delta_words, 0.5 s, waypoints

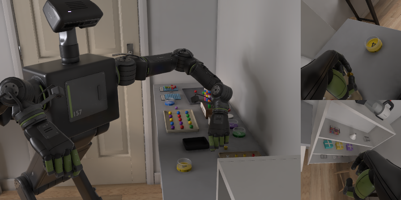R -217 421 673, 1 100 0, 82 0 -57, 13, tips 17 27 106, 18 67 107, 7 44 74, -10 40 66, -21 39 60. L 217 610 1126, 0 100 -1, 27 1 96, 2, tips 17 -34 106, 18 -59 108, 7 -44 69, -10 -41 61, -21 -40 55. Base. Camera 660, -1 34 94, 100 4 0

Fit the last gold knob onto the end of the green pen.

R right 0 tipaway 0 open 1t500499500i500501501m500500500r500501499l500500499 L right 9 up 45 away 34 ccw 28 close 1t500499499i500501499m500500500r500500500l500500500 B500500500
